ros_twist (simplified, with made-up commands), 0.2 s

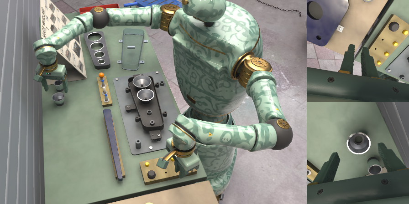R 648 -335 93, -1 0 -100, 71 -70 -1, 76. L 542 339 173, 0 0 -100, -14 -99 0, 15. Base. Camera 967 732 1083, -43 -54 -72, -78 62 0

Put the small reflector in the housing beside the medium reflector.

right_twist: {linear: {x: 0.000, y: -0.004, z: 0.000}, angular: {x: 0.00, y: 0.00, z: 0.00}}
right_gripper: {position: 0.076}
left_twist: {linear: {x: 0.000, y: 0.000, z: 0.000}, angular: {x: 0.00, y: 0.00, z: 0.00}}
left_gripper: {position: 0.015}
cmd_vel: {linear: {x: 0.000, y: 0.000}, angular: {z: 0.00}}
